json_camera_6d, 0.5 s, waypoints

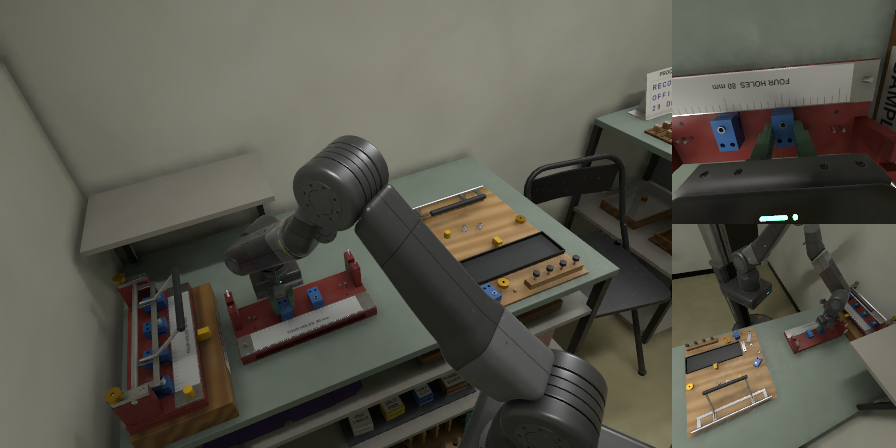R -127 200 1037, 10 77 63, -93 30 -23, 27. Base. Camera 851, -10 -77 -63
{"arm": {"position": [-0.127, 0.200, 1.037], "rotation": [0.365, 0.558, -0.746, -0.926, 0.303, -0.226], "gripper": 0.027}, "base": [0.000, 0.000, 0.000]}

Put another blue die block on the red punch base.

{"arm": {"position": [-0.126, 0.201, 1.037], "rotation": [0.366, 0.556, -0.746, -0.925, 0.306, -0.226], "gripper": 0.042}, "base": [0.000, 0.000, 0.000]}
